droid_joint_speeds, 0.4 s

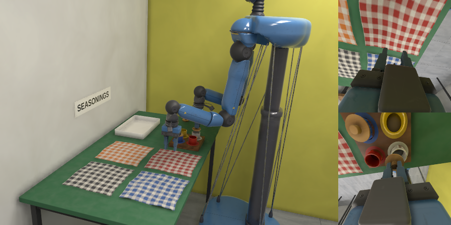R joints -47 -1 112 0 -111 46, 314 32 921, 0 -1 -100, 1 -100 1, 16. L joints 34 1 109 0 -111 -124, 376 417 922, 1 0 -100, -100 0 -1, 40. Torso joints 764. Base. Camera -34 1864 1614, 27 -91 -31, -95 -29 4

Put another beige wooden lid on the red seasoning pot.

[-0.26, 0.34, -0.40, 0.00, 0.07, 0.26, 0.90, 0.00, 0.00, 0.00, 0.00, 0.00, 0.00, 0.57, 0.000, 0.000, 0.000, 0.000]
